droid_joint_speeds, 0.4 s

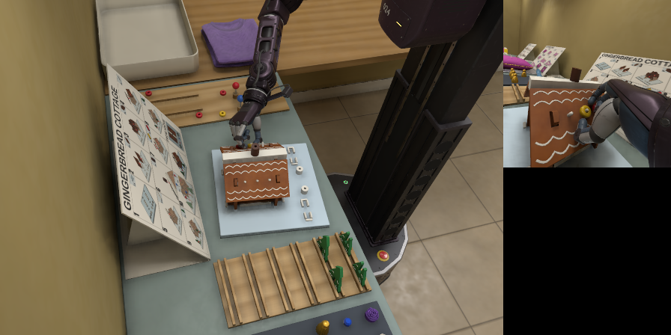R joints 49 28 -89 89 -22 -9 109, 483 100 954, 5 66 -75, 77 45 45, 18, tips 14 18 90, 14 61 91, 6 37 58, -8 34 52, -18 33 46. Torso joints 808. Base. Camera 702 751 1750, -20 -58 -79, -96 27 5

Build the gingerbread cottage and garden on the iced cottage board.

[0.17, 0.22, -0.17, 0.21, 0.16, -0.09, 0.00, 0.79, 0.000, 0.000, 0.000, 0.000, -0.004, 0.000, 0.000, -0.002, 0.004, 0.000, 0.001, 0.007, -0.001, -0.001, 0.004, 0.000, 0.000, 0.000, 0.000]
